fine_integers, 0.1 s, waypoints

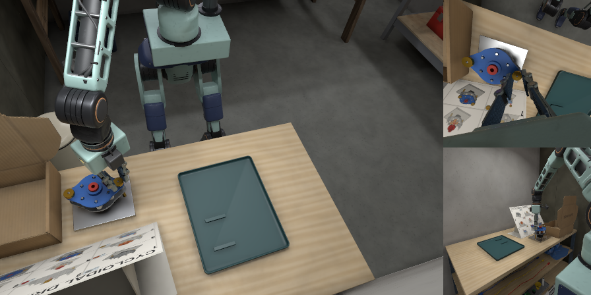R 518 -257 116, 0 0 -100, -55 83 0, 23. Base. Camera 905 -142 806, -51 21 -83, 27 96 8
51819,-25715,11618,9065,-30028,39,2346,0,0,0

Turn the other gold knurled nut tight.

51793,-25695,11621,5075,-30987,31,48,18,47,0
